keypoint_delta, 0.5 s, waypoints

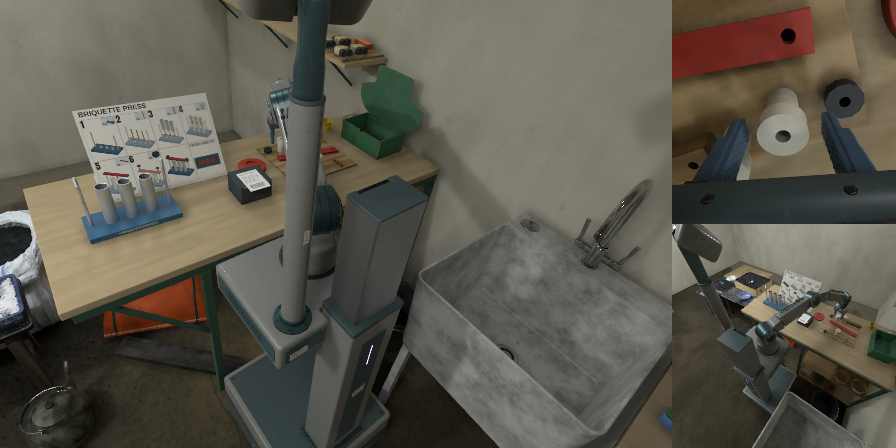R -138 804 1455, -4 99 12, -93 0 -37, 62. Base. Camera 866, 7 65 76, 99 -11 0

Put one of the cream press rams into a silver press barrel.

R500500500470500489531500513 B500500500
